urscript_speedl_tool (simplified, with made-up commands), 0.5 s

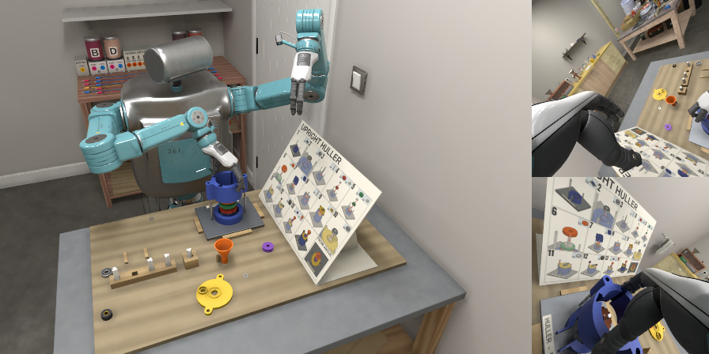R -112 709 1040, 1 100 1, 83 -1 -56, 96, tips 16 -14 122, 21 103 125, 3 96 125. L 94 432 1020, 0 100 0, 14 0 99, 68, tips 15 -5 124, 23 -88 126, 7 -88 125. Base. Camera 881, 1 55 83, 100 -1 0

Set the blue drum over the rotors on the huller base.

right: speedl(in_tool([0.000, 0.000, 0.025, 0.00, 0.00, 0.00]), a=5)
right: rq_move(34)
right: set_thumb([0.000, 0.000, 0.000])
right: set_index([0.000, 0.000, 0.000])
right: set_middle([0.000, 0.000, 0.000])
left: speedl(in_tool([0.000, 0.000, 0.000, 0.00, 0.00, 0.00]), a=5)
left: rq_move(74)
left: set_thumb([0.000, 0.000, 0.000])
left: set_index([0.000, 0.000, 0.000])
left: set_middle([0.000, 0.000, 0.000])
set_base([0.000, 0.000, 0.000])
